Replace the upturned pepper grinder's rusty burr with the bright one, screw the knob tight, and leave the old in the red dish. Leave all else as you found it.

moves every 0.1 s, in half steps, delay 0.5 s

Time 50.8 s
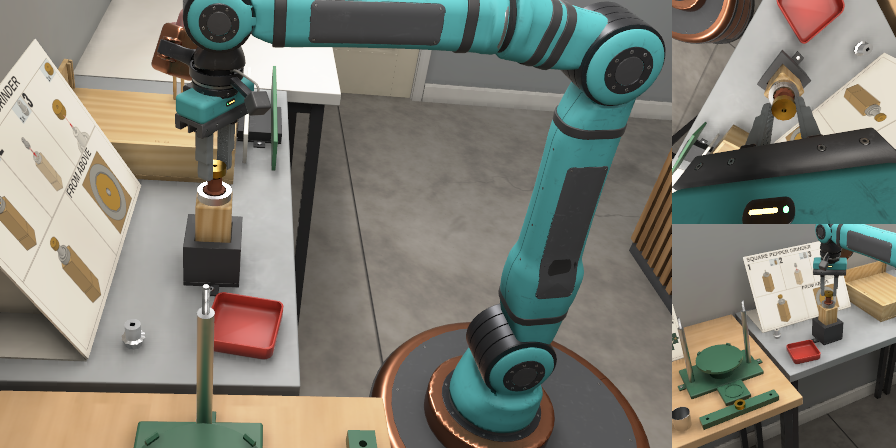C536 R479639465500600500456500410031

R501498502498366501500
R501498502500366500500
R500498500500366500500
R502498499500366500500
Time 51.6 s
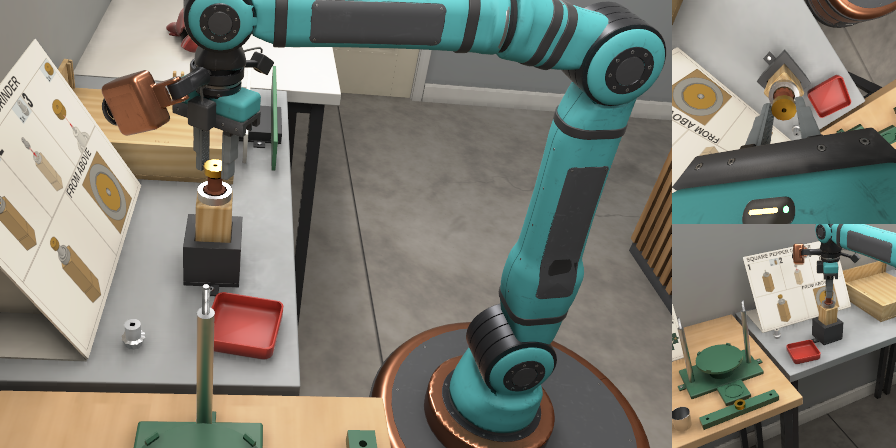C536 R479639465500600500594500465031

R500498500500372500500
R502498499500382500500
R503498500500410500500
R503498500500450500500
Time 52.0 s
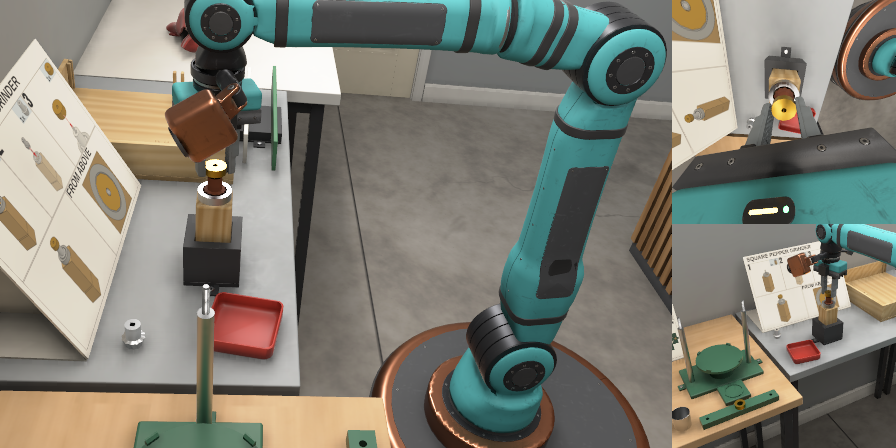C536 R479639465500600500583500555031

R503498500500482500500
hold
hold
hold
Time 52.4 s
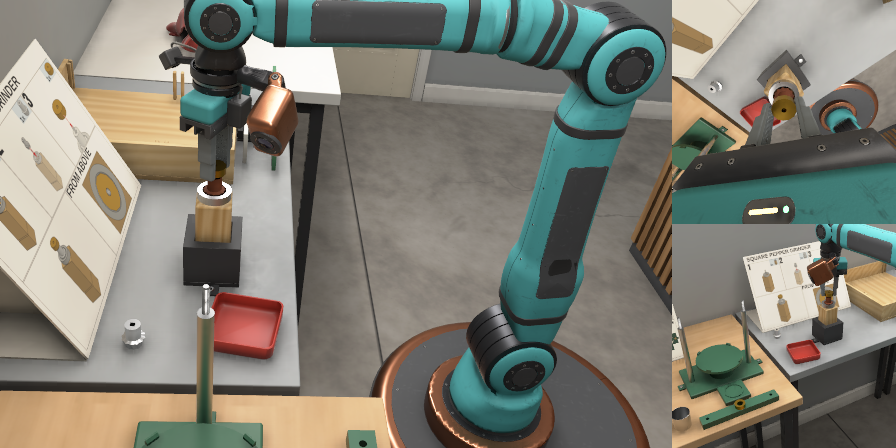C536 R479639465500600500531500595031

hold
R502500499
hold
hold
R501500502500500500512
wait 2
R502498499
R502498499500518500500
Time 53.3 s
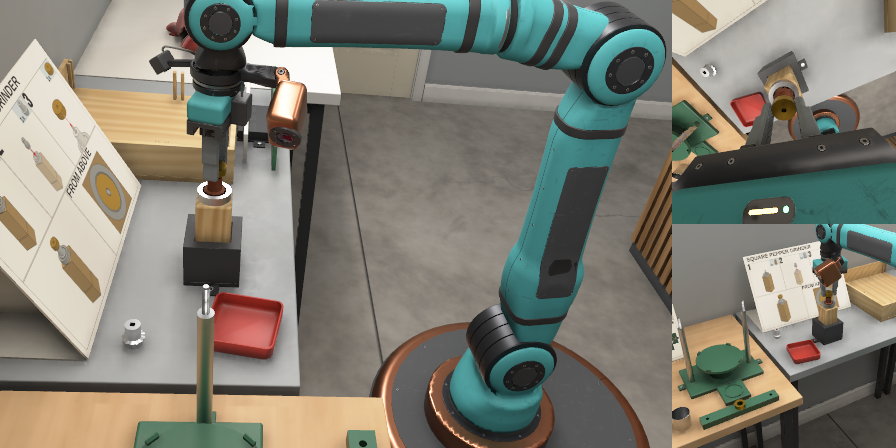C536 R479639465500600500517500599031

R502498499500552500500
R503498500500590500500
R503498500498616501500
R503498500498628501500
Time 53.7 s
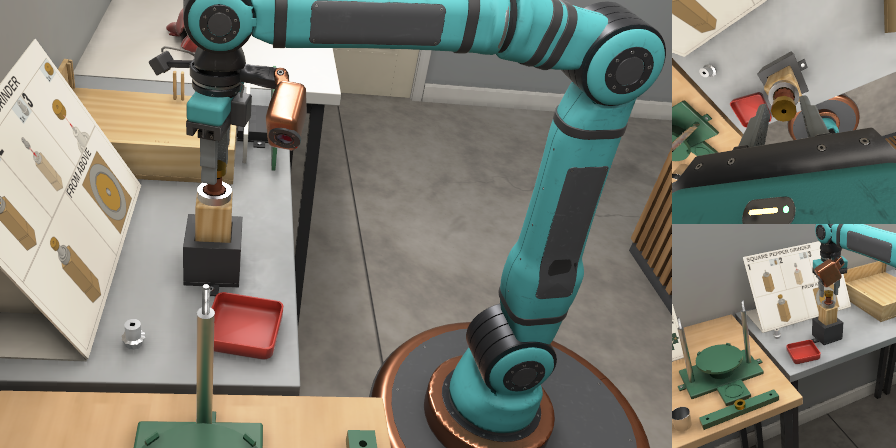C536 R479640465500600500517500599043

R503498500498634501500
R503498500500634500500
R501498502500634500500
R501498502500634500500
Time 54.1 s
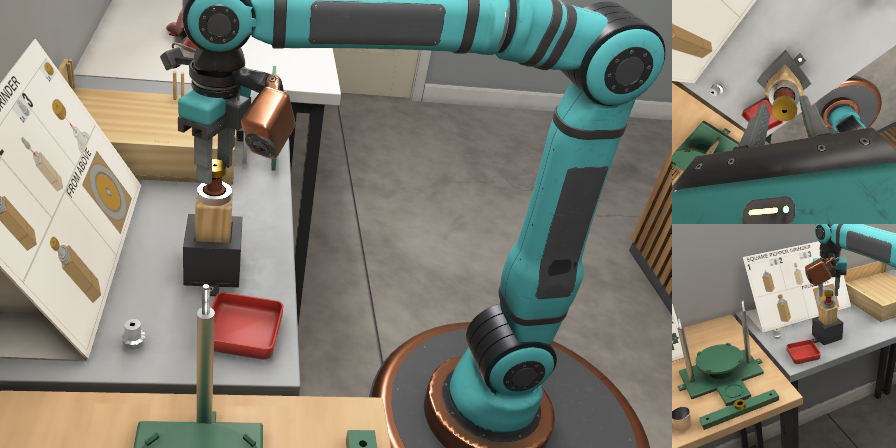C536 R479640465500600500551500586043

R501496502498634501500
R503496500500634503500
R503498500501634502500
R503498500500634500500
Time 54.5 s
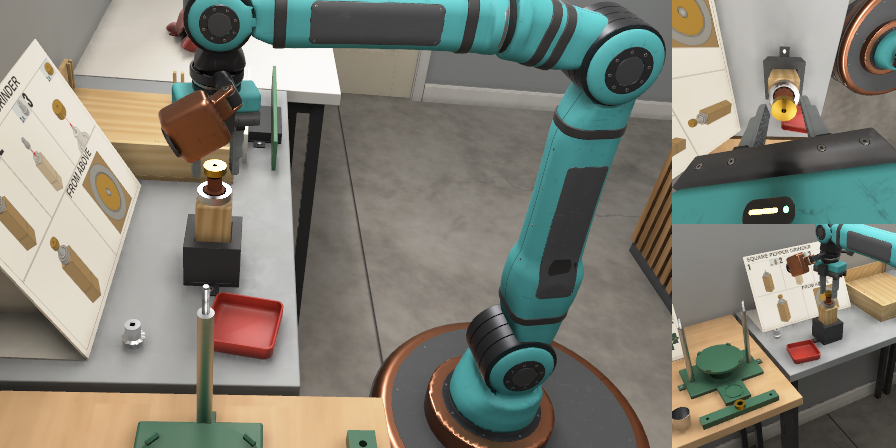C536 R479640465500600500598500522043

R502498499500634500500
R502498499500634500500
R503498500500634500500
R503498500500634500500
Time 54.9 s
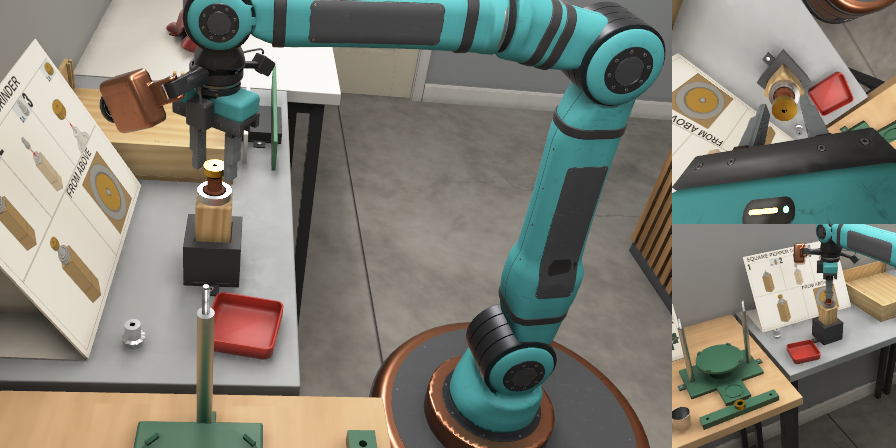C536 R479640465500600500582500442043

R503496500502634499500
R503496500502634499500
R501498502502634499500
R501498502500634500500
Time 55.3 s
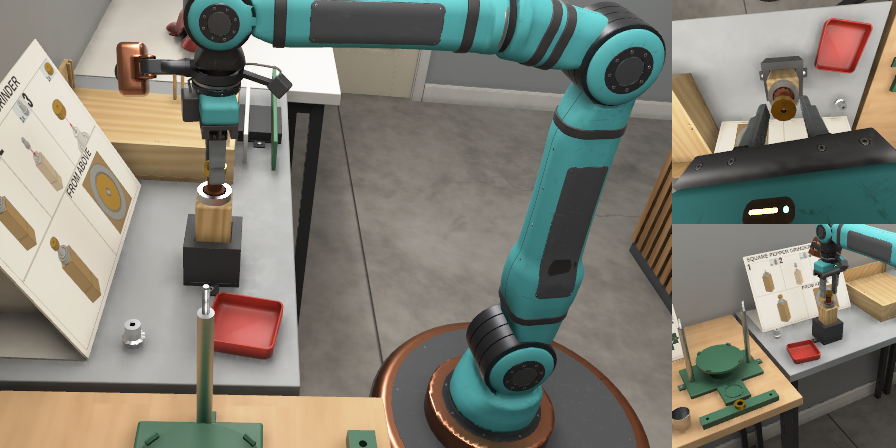C536 R479640465500600499501499400043

R502498499500636500500
R502498499500636500500
R503498500500634497500
R501498502500628497500
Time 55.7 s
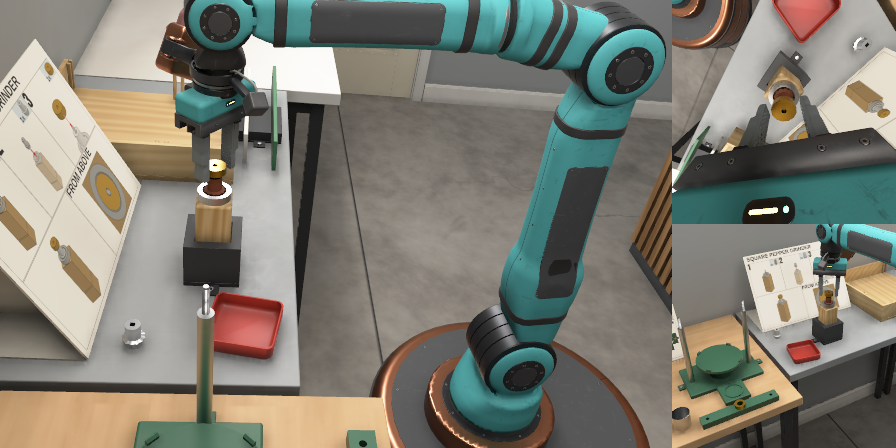C536 R479640465500600499434499425043

R501498502499618498500
R502498499500590500500
R503498500500550500500
hold
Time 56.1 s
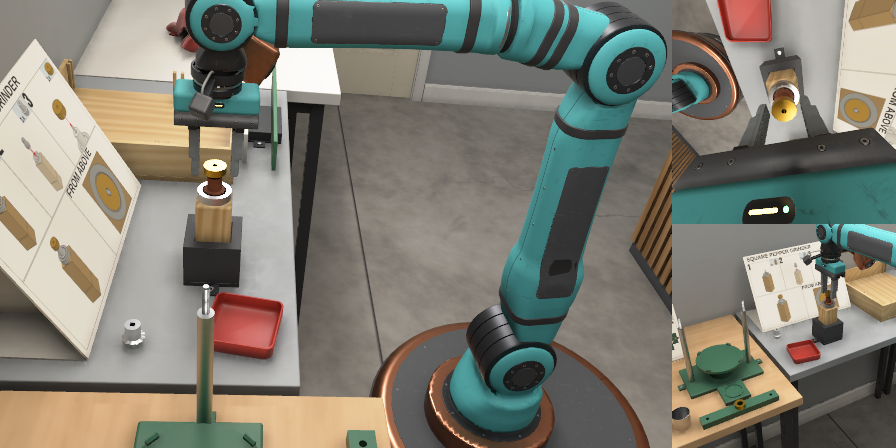C536 R479640465499600500400499499043

hold
hold
R503498500500500500460
R502498499500500500460
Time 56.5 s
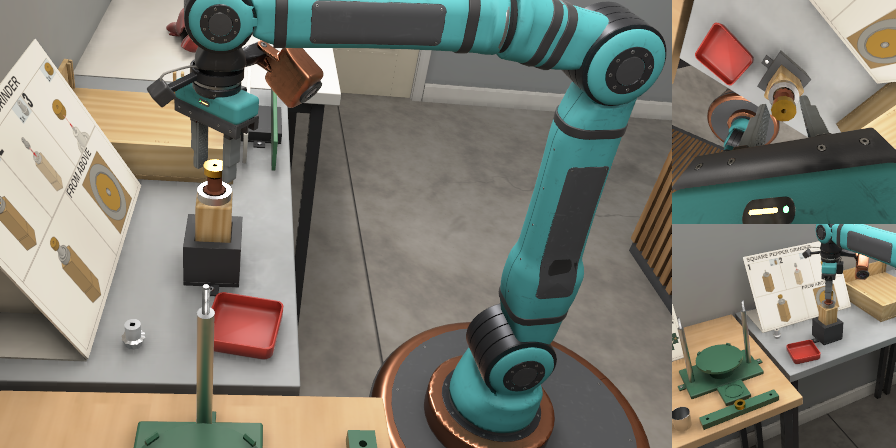C536 R479640465500600500421500561043

R502498499500500500460
R502498499500500500490
R503498500500494500490
R503498500498464501490
R503496500498428501500
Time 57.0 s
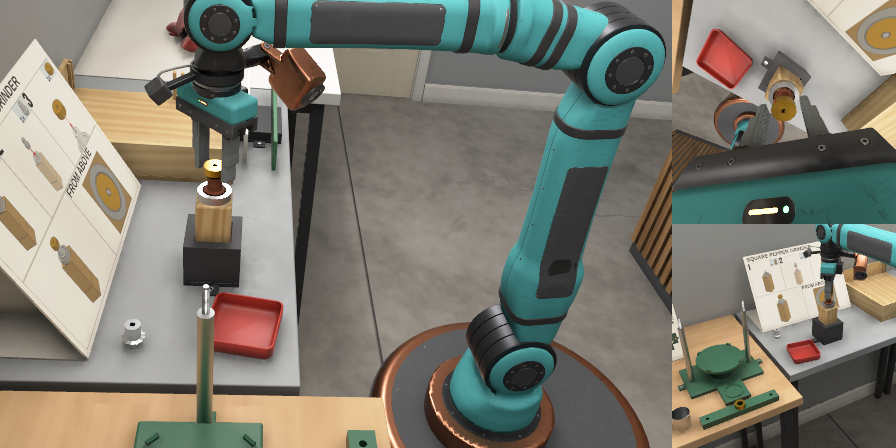C536 R479640465500600500423500564033

R502496499500394500500
R502496499500378500500
R502496499500368500500
R503496500498366501500
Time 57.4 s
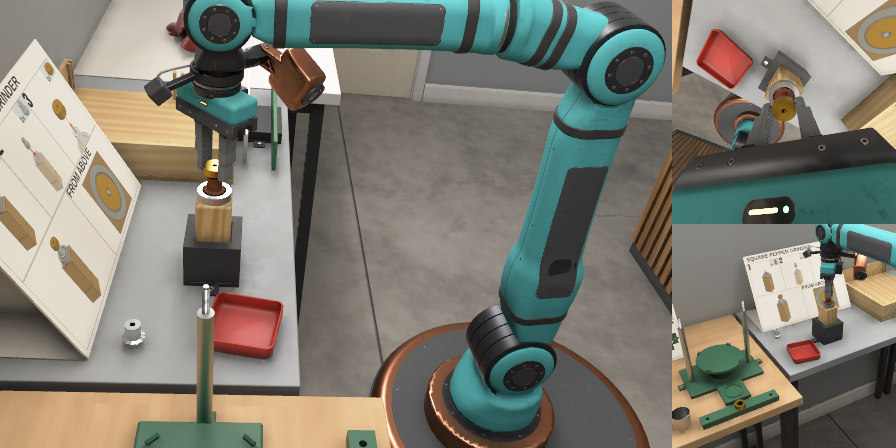C536 R479640465500600500422500563031

R503496500498366501500
R503496500498366501500
R503496500501366502500
R502496499500366500500
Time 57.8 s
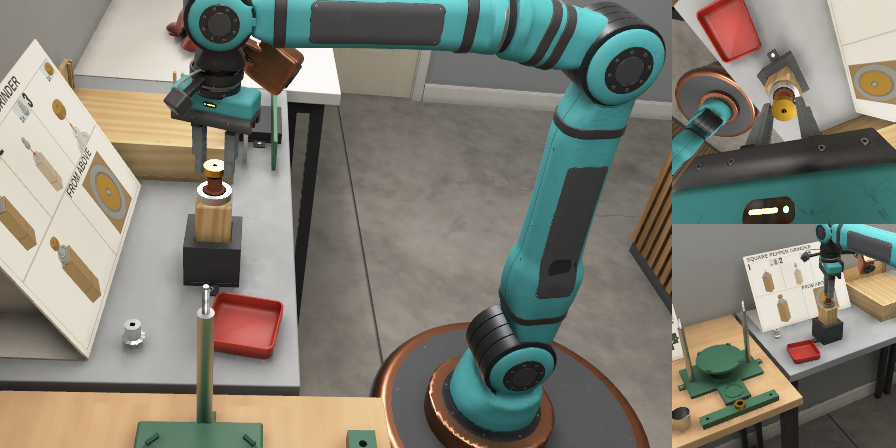C536 R479640465500600500401500514031

R502496499498366501500
R503496500498366501500
R503496500498366501500
R503496500498366501500
